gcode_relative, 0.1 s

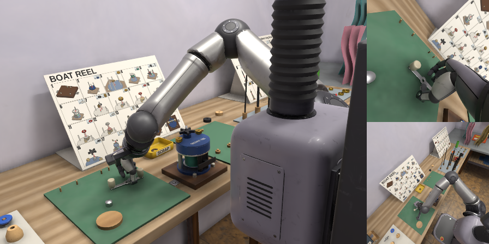R 472 35 8, 0 0 -100, 99 -15 0, 15, tips 14 20 90, 14 59 92, 5 36 62, -9 34 55. Base. Camera -158 409 429, 69 -64 -35, -69 -72 -5

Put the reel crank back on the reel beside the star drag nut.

G91 G1 X0.0 Y0.0 Z-2.3 A0.0 B0.0 C0.0 S15.1
